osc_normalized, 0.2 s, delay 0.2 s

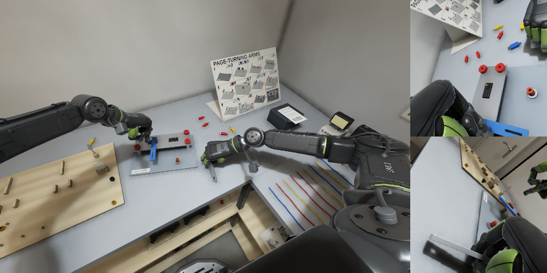R 448 -197 14, 25 22 -95, 25 93 28, 0, tips 16 51 120, 24 52 125, 5 48 122, -10 43 56, -22 42 50. L 568 6 126, 0 1 -100, -45 89 1, 0, tips 21 -44 80, 17 -47 124, 6 -43 74, -10 -40 67, -22 -39 60. Base. Head -23 46. Camera 97 -33 576, 64 -27 -72, -39 -92 0

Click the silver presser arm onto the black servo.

[0.003, 0.000, 0.014, 0.000, 0.000, 0.000, 1.00, 0.000, 0.000, 0.000, 0.000, 0.000, 0.000, 0.000, 0.000, 0.000, 0.000, 0.000, 0.000, 0.000, 0.000, 0.000, 0.000, 0.000, 0.000, 0.000, 0.000, 0.000, 1.00, 0.000, 0.000, 0.000, 0.000, 0.000, 0.000, 0.000, 0.000, 0.000, 0.000, 0.000, 0.000, 0.000, 0.000, 0.000, 0.000, 0.000, 0.000, 0.000, 0.000]
